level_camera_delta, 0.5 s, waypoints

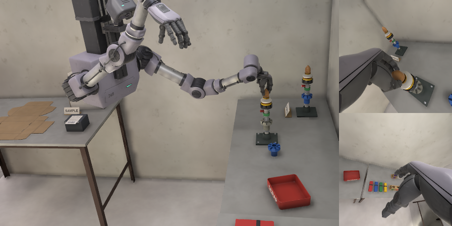R -33 371 1305, 0 100 0, 77 0 -64, 96, tips 15 -12 123, 26 105 124, 5 106 125, -16 106 122, -40 102 103. L 410 874 1891, 0 100 -1, -70 -1 -71, 24, tips 14 -26 124, 22 -66 125, 5 -64 124, -12 -42 56, -28 -39 51. Base. Camera 1912, -6 44 90, 99 13 0

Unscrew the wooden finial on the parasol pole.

R500500500 L501500500501415501502t500501500i500499500m500499500r500501500l500500500 B500500500
